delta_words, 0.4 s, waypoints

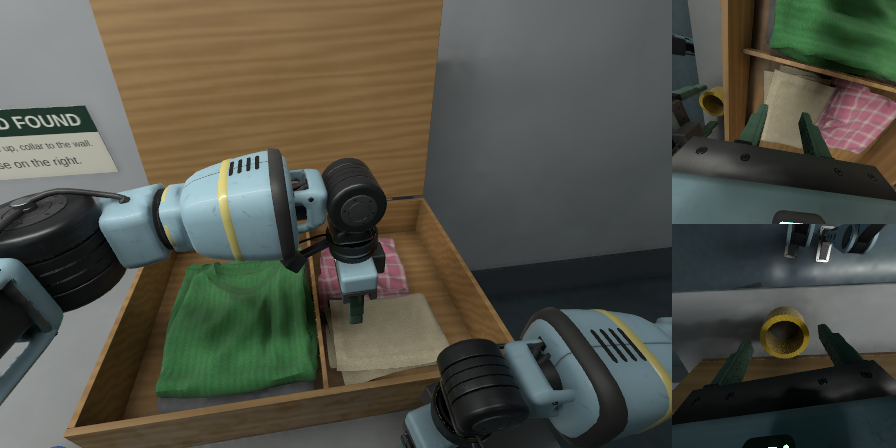R 146 540 139, -1 100 1, -94 -1 -33, 91. L 27 421 303, 4 100 -3, -15 3 99, 44. Base. Head 0 40. Camera 605, 0 64 77, 100 0 0

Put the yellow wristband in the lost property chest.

R left 1 down 29 tipaway 0 close 2 L right 0 B500500500 E500501
